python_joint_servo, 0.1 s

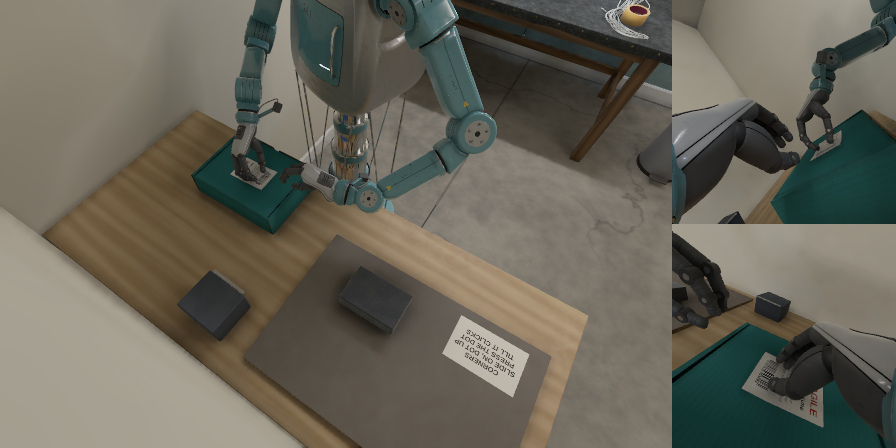R joints 24 9 -56 93 14 -49 46, 411 95 91, -4 44 -90, 93 34 13, 26, tips 15 28 124, 21 68 126, 4 68 125. L joints -12 46 -16 95 -25 44 60, 366 212 136, 44 -67 -60, -37 48 -80, 19, tips 15 -30 124, 21 -63 125, 4 -64 126. Torso joints 467. Base. Camera 631 785 922, -30 -43 -85, -80 59 -1
right.servo_j([0.423, 0.154, -0.970, 1.615, 0.241, -0.849, 0.799])
right.gripper.move(0.026)
right.move_thumb(0.015, 0.028, 0.124)
right.move_index(0.021, 0.068, 0.126)
right.move_middle(0.004, 0.068, 0.125)
left.servo_j([-0.207, 0.800, -0.284, 1.655, -0.443, 0.765, 1.048])
left.gripper.move(0.019)
left.move_thumb(0.015, -0.030, 0.124)
left.move_index(0.021, -0.063, 0.125)
left.move_middle(0.004, -0.064, 0.126)
torso.move(0.467)
base.move(0.000, 0.000, 0.000)

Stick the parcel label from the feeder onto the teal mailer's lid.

right.servo_j([0.413, 0.116, -0.979, 1.588, 0.210, -0.852, 0.809])
right.gripper.move(0.034)
right.move_thumb(0.015, 0.022, 0.125)
right.move_index(0.021, 0.069, 0.126)
right.move_middle(0.003, 0.073, 0.127)
left.servo_j([-0.221, 0.806, -0.273, 1.667, -0.436, 0.753, 1.047])
left.gripper.move(0.018)
left.move_thumb(0.015, -0.030, 0.125)
